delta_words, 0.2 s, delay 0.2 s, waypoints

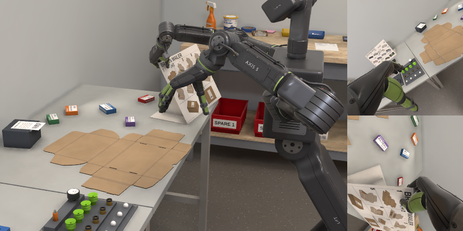R -27 614 2170, 45 69 57, -89 38 25, 0, tips 16 39 123, 21 52 125, 4 52 124, -12 52 122, -28 50 109. L 39 492 1312, 0 100 0, 96 0 -27, 96, tips 15 12 123, 21 -106 124, 4 -106 125, -13 -107 122, -28 -104 102. Base. Camera 1704, 0 36 93, 100 -1 0

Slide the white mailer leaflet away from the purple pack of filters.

R left 1 away 11 tipleft 1t502524489i499486494m500494496r500495498l500500500 L near 1 B500500500
